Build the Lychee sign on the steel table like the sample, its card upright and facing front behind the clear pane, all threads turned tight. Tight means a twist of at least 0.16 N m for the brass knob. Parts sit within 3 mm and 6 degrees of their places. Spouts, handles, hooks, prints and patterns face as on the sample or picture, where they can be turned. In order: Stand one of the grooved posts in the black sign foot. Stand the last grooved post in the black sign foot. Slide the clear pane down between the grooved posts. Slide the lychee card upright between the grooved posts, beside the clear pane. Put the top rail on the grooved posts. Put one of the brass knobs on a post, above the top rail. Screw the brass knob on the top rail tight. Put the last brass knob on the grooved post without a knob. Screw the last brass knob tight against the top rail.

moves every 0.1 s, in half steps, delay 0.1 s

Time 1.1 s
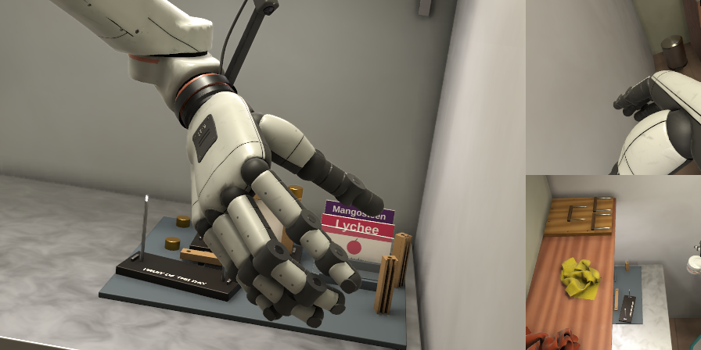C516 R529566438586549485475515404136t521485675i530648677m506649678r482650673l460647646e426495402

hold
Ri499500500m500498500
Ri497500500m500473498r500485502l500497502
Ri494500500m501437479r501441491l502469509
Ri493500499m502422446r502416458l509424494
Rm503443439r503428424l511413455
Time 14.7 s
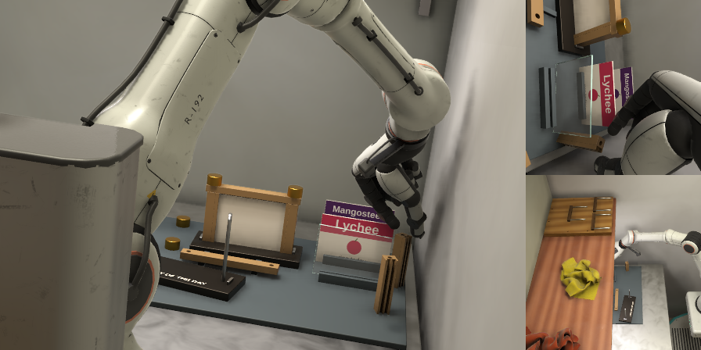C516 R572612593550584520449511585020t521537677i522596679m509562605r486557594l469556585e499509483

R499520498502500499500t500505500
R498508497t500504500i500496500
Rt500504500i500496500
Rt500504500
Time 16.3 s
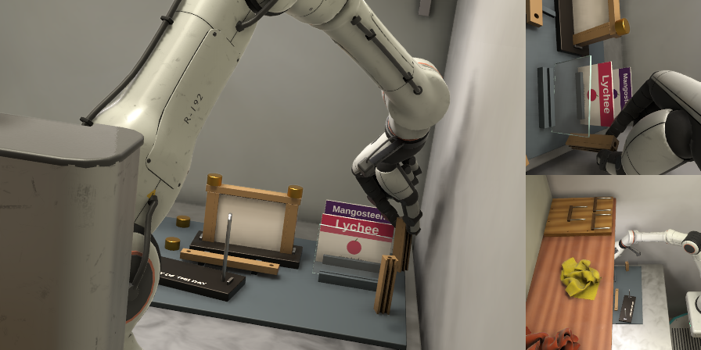C516 R572608593551584521449510585006t522547676i522585678m509562596r486558585l470557577e498508482

R499420498m500500496l500501497
R499430498
R489450497m500501497r500502498l500501498
R476464495500496500500
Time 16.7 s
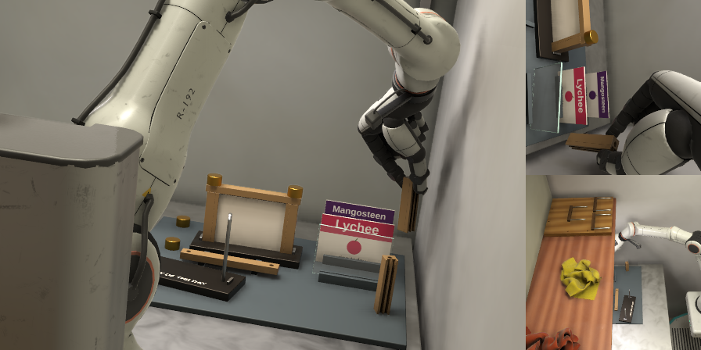C516 R572591593551584520448510585006t522547676i522585678m509562592r486558581l469559573e494505478

R453472491500492500500
R429474486500492500500m500501499r499502499
R412476485500490500500
R400478485500488500500
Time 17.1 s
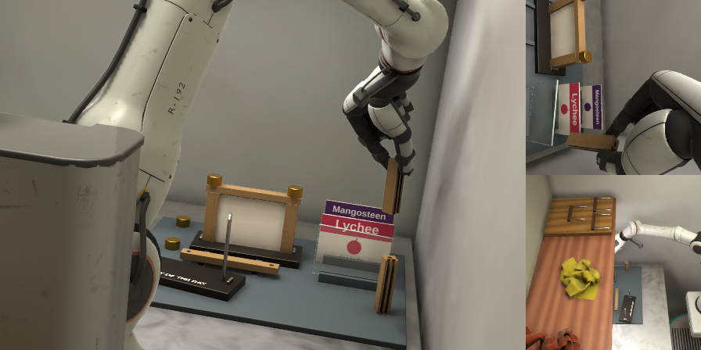C516 R562585592550584523445510583006t522547676i522585678m509564590r486560580l469559572e489502474

R399484483498488501500
R398486484498488501500
R398488484499486503500
R398490484499486503500
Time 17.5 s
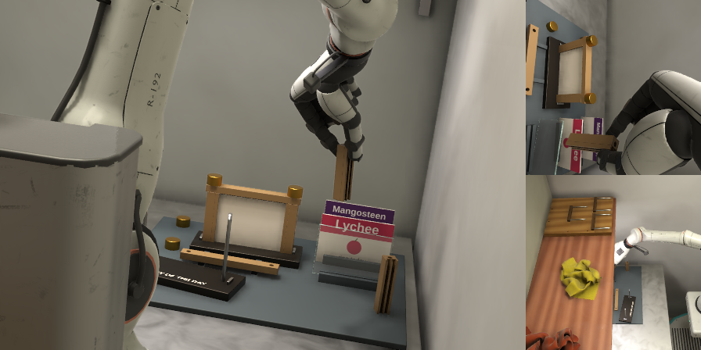C516 R540581589548583527438511577007t522547676i522585678m509564589r485561579l469560572e478497464

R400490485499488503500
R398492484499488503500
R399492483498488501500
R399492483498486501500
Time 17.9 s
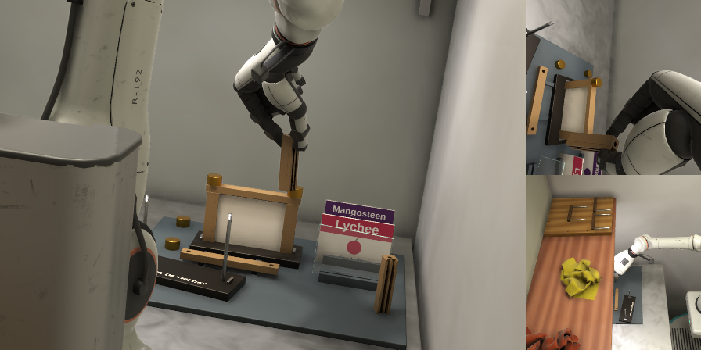C516 R517579586545583532430510571007t522547676i522585678m509564589r485561579l469560572e471495455

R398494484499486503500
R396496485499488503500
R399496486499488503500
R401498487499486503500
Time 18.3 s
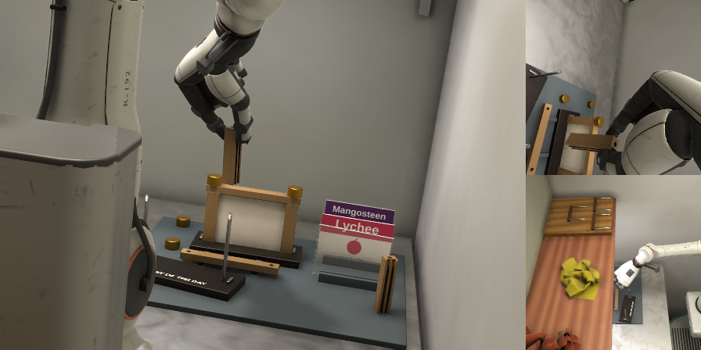C516 R494578583542583536424511564007t522547676i522585678m509564589r485561579l469560572e466495446

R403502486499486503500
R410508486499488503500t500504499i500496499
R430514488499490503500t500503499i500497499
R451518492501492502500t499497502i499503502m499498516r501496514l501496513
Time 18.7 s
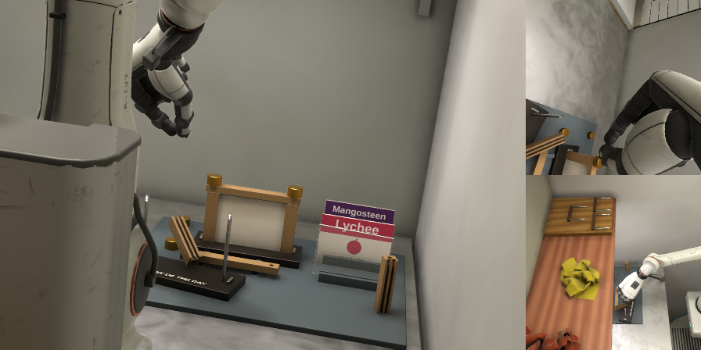C516 R473578580539584539418511557000t522555674i523577676m509564589r485561579l469560572e466495440

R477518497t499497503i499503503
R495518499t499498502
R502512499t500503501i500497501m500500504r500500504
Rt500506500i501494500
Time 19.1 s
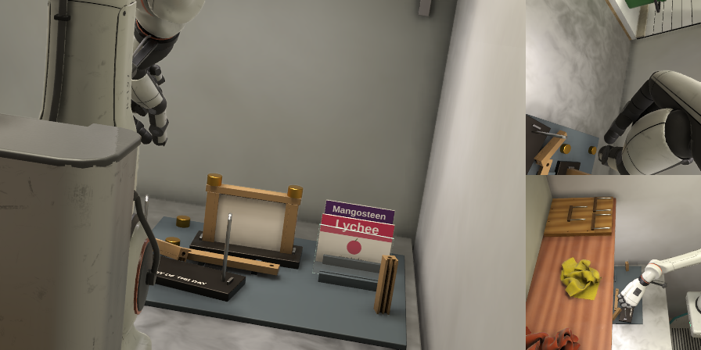C516 R466583579537583541417511554000t521553677i523580679m509562604r486557593l469555584e466495440

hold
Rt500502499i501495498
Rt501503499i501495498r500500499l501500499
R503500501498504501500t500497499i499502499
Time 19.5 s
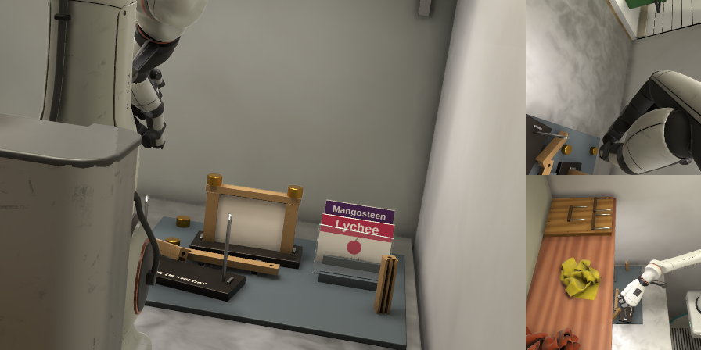C516 R466583579537584541416510554000t521557677i523575679m509562605r486557594l469556585e466495440

R502502503497508502500t500489500i498512500r499500500
R501504506495516503500t500483500i498518500r500500501
R504508507491522505500i498516500
R506510510488526507500
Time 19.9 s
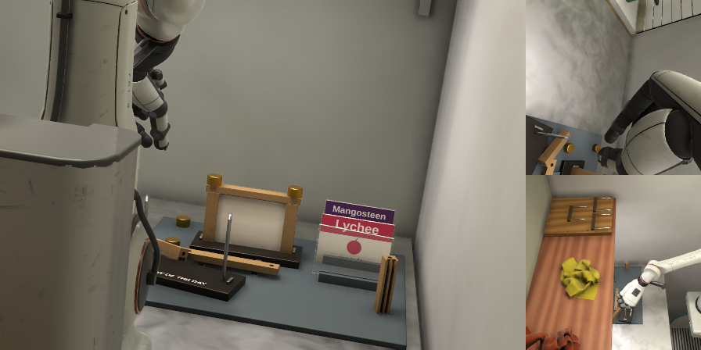C516 R467584580538585536420511559004t521548677i522584678m509562605r486557593l470556584e466495442

R505510513489532509500
R505510513489534509500l500500501
R507510512490532511500
R508510514490532511500
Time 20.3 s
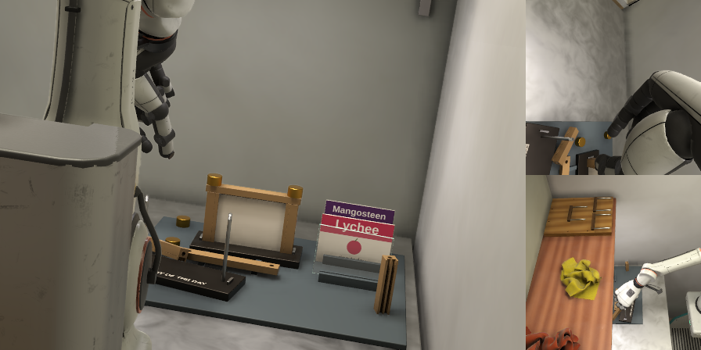C516 R468587582539590519435512575016t522540676i521593678m509562606r486557594l470556584e467495448

R509512511491532512500
R509510511493530511500
R510510513493532511500i500501500m499500500
R509510511494532513500
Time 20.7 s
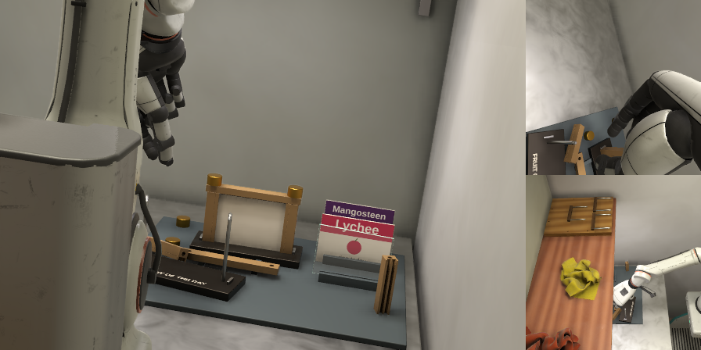C516 R469590584533594503454513588017t521539677i521593678m509562606r486557594l470555585e467495456

R509510511494532513500
R511510510495532512500i500501500
R511512510497532514500
R510512508497530514500
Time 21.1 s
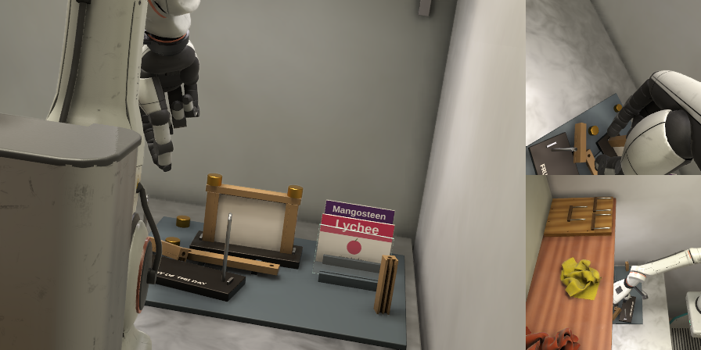C516 R471593586522597490476515596017t521539677i522593678m508562606r486557594l470555585e467496462

R512512509497530514500i501501500m499500500
R512512509499532514500
R511510507499532514500
R509512507499532514500m499500500
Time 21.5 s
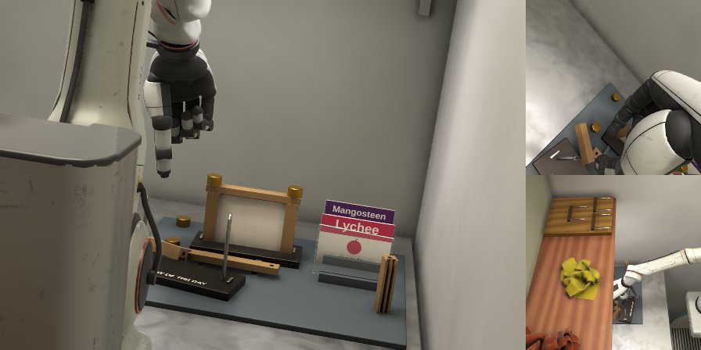C516 R472596588507598484499516599017t521539677i523593678m508562606r486557594l470555585e468497467

R511512507500532516500
R513512506502532515500m499500500
R512512505504532514500i501500500
R510512506504532514500m499500500
